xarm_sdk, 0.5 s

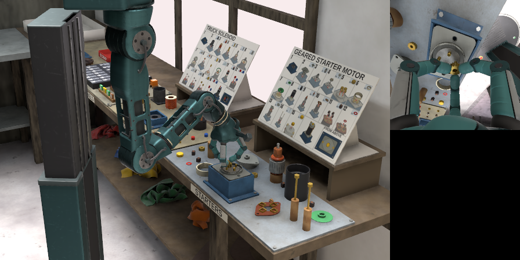R 339 205 100, 6 5 -100, -93 -35 -7, 16, tips 0 -16 136, 14 8 136, -14 8 137. Base. Camera 340 -1473 951, -6 91 -40, 100 6 0
arm.set_servo_cartesian([339.0, 204.9, 100.5, -176.1, 1.3, -69.4])
arm.set_gripper_position(93)
arm.move_thumb(0.0, -16.5, 136.0)
arm.move_index(14.3, 8.3, 135.9)
arm.move_middle(-14.1, 8.1, 136.5)
base.move(0.0, 0.0, 0.0)

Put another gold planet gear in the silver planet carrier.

arm.set_servo_cartesian([338.5, 206.1, 83.3, -178.4, 2.2, -69.4])
arm.set_gripper_position(7)
arm.move_thumb(0.0, -13.3, 133.6)
arm.move_index(10.7, 5.2, 133.1)
arm.move_middle(-9.6, 4.1, 133.4)
base.move(0.1, 0.0, 0.0)
